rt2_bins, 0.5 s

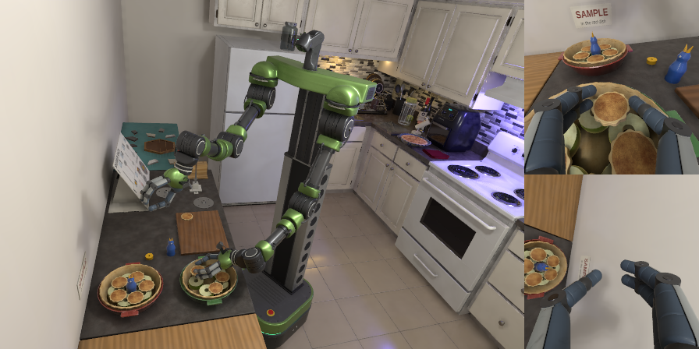R 864 50 1282, 88 1 -48, 48 -6 87, 26, tips 0 -22 145, 12 21 147, -12 21 146. L 689 100 928, 75 -54 -38, -62 -77 -16, 47, tips 0 33 145, 12 -29 147, -12 -34 147. Camera 1327 875 1916, -68 -56 -47, -68 72 13

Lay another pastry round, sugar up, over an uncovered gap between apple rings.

0 128 128 128 128 128 128 201 128 128 128 128 128 128 128 128 128 129 129 114 128 128 128 191 128 128 128 128 128 128 128 128 127
